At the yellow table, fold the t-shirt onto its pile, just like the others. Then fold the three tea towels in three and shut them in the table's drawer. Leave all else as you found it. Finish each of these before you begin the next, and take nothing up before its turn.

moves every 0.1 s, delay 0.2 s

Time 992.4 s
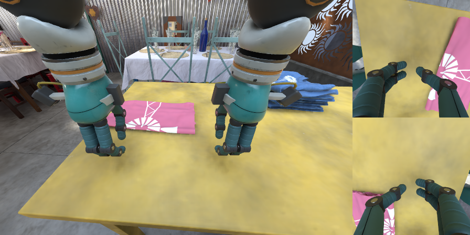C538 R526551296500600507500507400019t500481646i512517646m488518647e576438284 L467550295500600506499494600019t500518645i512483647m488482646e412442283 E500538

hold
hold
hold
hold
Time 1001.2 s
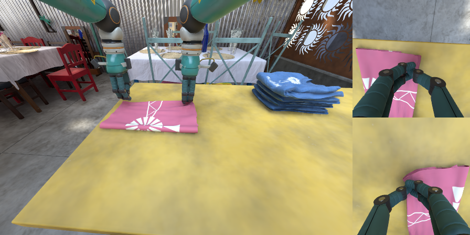C538 R511551347500600497491497400000t500494645i512496644m488504648e549468290 L451550352499600496507504600000t500500644i512501645m488499646e426468289 E500538

R499491495 L500491494502501499500i500496501e489483497
R500494496501500500500 L500494496502500500500t500501500i500498500
L500497498501500500500i500499500m500501500
R500500499 Lt500500499m500501499
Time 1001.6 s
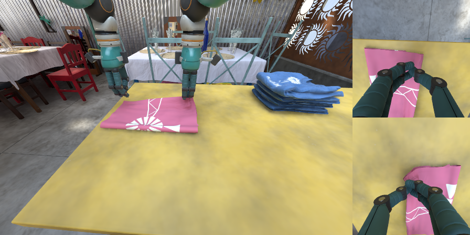C538 R510548345500600500491500400000t500494645i512496644m488504648e553461290 L451547350500600500508500600000t500503645i512498646m488497647e421460288 E500538

Lt500502500i500498500m500500499
Lm500499500
Lt500501500i500498500m500501500
Li500499501m500501500
L500501500
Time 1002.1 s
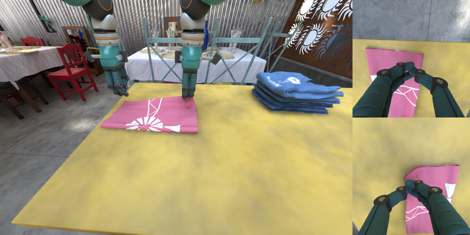C538 R510548345500600500491500400000t500494645i512496644m488504648e554461290 L451547350500600500508500600000t500503644i512498645m488497646e421460288 E500538

Li500498501
R500501497 L500501498t500501500m500500499 B502500500
R500501494 L500500494m500499500 B505500500
R500500492 L500500491 B509500500
R500500490 L499501490i500497501 B512500500
R500501490 L500501490t500502500 B512500500
